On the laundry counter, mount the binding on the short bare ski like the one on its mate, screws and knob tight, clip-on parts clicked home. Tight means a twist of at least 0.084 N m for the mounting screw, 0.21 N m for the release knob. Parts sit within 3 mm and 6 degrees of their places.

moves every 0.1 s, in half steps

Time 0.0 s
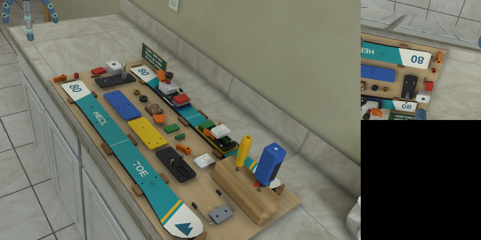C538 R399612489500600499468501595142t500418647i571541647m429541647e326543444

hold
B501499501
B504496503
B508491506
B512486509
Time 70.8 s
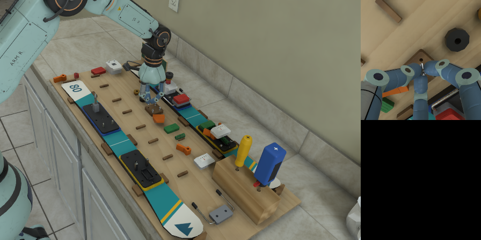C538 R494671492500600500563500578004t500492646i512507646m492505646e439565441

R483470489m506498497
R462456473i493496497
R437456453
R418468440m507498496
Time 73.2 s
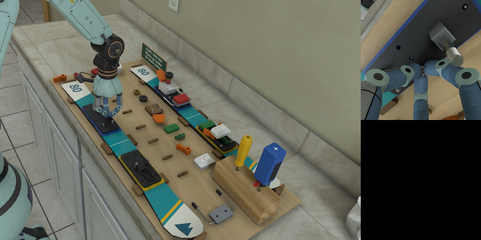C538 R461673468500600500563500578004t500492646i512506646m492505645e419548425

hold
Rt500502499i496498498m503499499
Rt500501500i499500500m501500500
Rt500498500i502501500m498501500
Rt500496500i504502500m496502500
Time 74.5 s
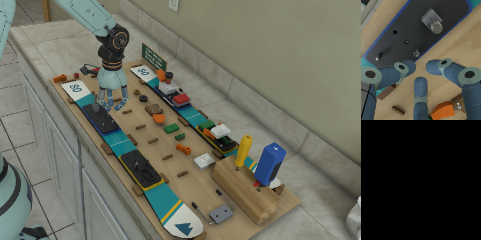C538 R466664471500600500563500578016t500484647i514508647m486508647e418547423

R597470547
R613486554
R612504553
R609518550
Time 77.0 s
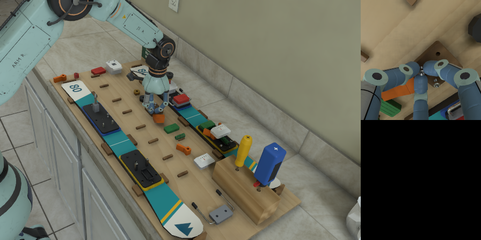C538 R498676486500600500563500578007t500490647i511506647m490506647e442567440

Rt500502499i498499499m502499499
Rt500505497i494497496m507496496
Rt500505496i492495494m509495494
R500496500i493496495m508496495
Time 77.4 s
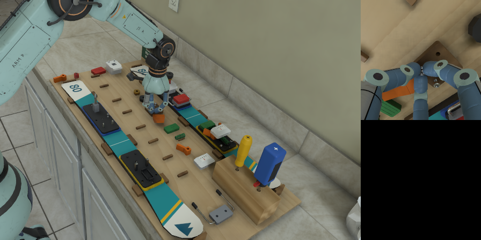C538 R498676486500600500563500578004t500491646i510505646m491505647e442567440

R500492500i493496496
R500486500
R500482500
R500478500
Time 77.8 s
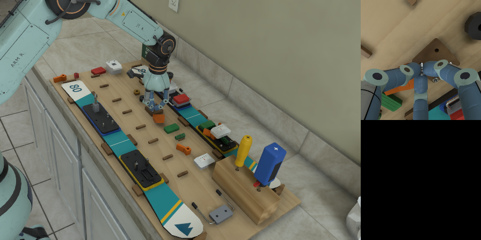C538 R498673486500600500563500578004t500491646i510505646m492505646e441566440

R500480500
R500488500
hold
hold
hold
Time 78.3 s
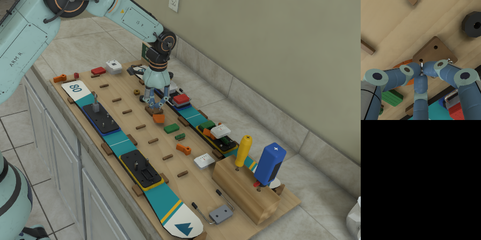C538 R498671486500600500563500578004t500491646i510505646m492505646e441565439

R489480494
R473460487501498501500
R445456470501494501500
R421462457500490500500
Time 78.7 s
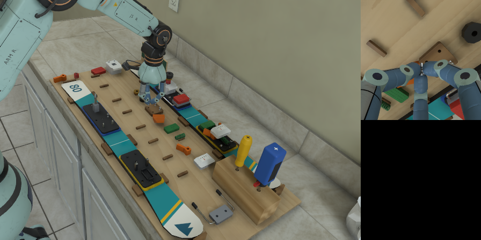C538 R492665483500600501561500579004t500491646i510505646m492505646e435559435

R405474450499488499500
R403488450500488500500
R403496450499488501500
R403500447499488501500
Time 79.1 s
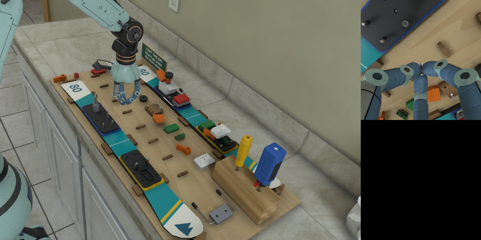C538 R471661472501600501554499584004t500491646i510505646m492505646e420548424

R404510449499490501500
R415522454499492501500
R445532470
R475536486
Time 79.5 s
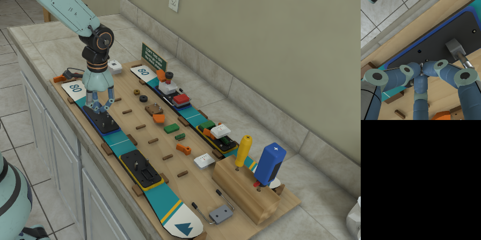C538 R454665462501600500548499587004t500491646i510505646m492505646e410544416

R492526497
hold
hold
R500498500500498500500
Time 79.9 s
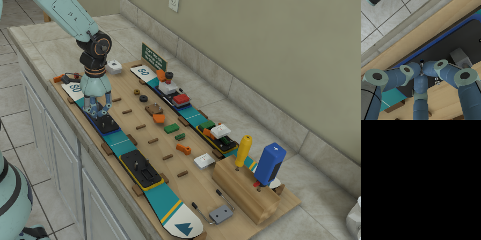C538 R453669462500600500548500587004t500491646i510505646m492505646e412544418

hold
R501500501
hold
hold
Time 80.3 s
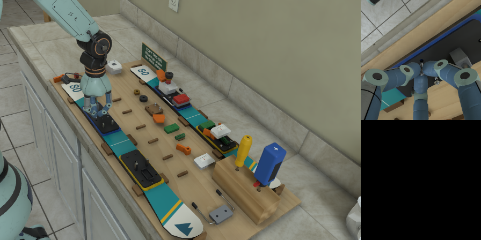C538 R453669462500600500548500588004t500491646i510505646m492505646e412544418

R499504499
R499508499
R500510500
R500510500
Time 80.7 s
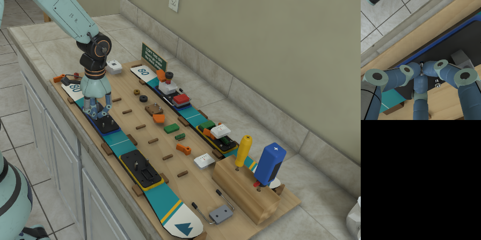C538 R453670462500600500548500588004t500491646i510505646m492505646e412545418

R500510500m507498497
R500508500
R500508500
R500508500
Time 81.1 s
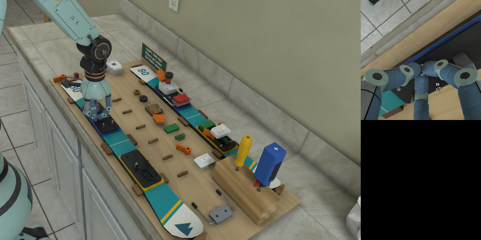C538 R453672462500600500548500588005t500491646i510505646m492506647e413545419

hold
hold
Rm507496496
hold
Rt500503499i494498498m505497497
